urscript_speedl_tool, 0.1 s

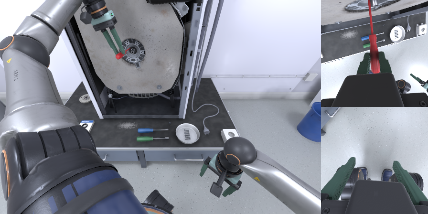R 189 530 162, 0 100 0, 71 0 -71, 80. L -172 230 575, 28 96 5, 95 -28 -11, 18. Head 45 44. Camera 753, 0 69 72, 100 0 0

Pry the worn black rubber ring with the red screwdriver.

speedl(in_tool([0.000, 0.000, 0.000, 0.00, 0.00, 0.00]), a=5) # right
rq_move(0) # right
speedl(in_tool([0.007, -0.003, -0.029, -0.04, -0.28, 0.10]), a=5) # left
rq_move(255) # left
set_head([0.00, 0.00])
